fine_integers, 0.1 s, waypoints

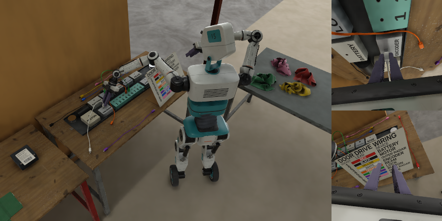R 375 82 363, 40 49 -78, 34 -86 -37, 31. L 199 761 77, -39 44 -81, -75 -66 0, 14. Base. Camera -1269 583 1496, 68 -14 -72, -16 -99 5
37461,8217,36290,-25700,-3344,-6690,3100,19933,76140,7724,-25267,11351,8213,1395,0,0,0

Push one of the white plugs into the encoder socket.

37463,8253,36257,-25751,-3286,-6623,3100,19977,76130,7001,-25261,11376,8230,0,-10,-1,-4
